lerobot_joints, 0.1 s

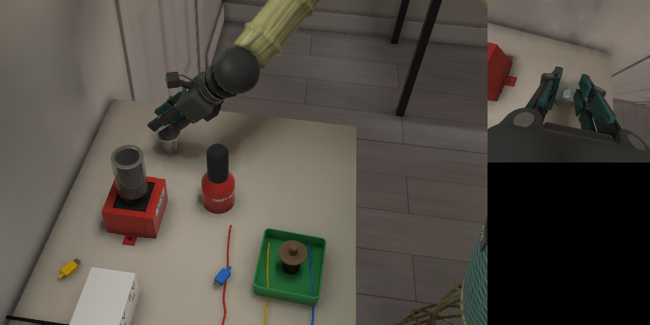R joints 123 32 43 112 54 43 92, 841 -120 869, 67 9 -73, 13 -99 0, 32. Torso joints 524. Camera 404 606 1663, 22 -63 -74, -93 -35 2
{"j1.pos": 123.2, "j2.pos": 32.5, "j3.pos": 42.8, "j4.pos": 111.8, "j5.pos": 54.4, "j6.pos": 42.6, "j7.pos": 91.9, "grip.pos": 29, "t1.pos": 524.0}

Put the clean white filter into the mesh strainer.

{"j1.pos": 123.1, "j2.pos": 32.4, "j3.pos": 42.8, "j4.pos": 111.7, "j5.pos": 54.5, "j6.pos": 42.5, "j7.pos": 91.9, "grip.pos": 0, "t1.pos": 523.9}
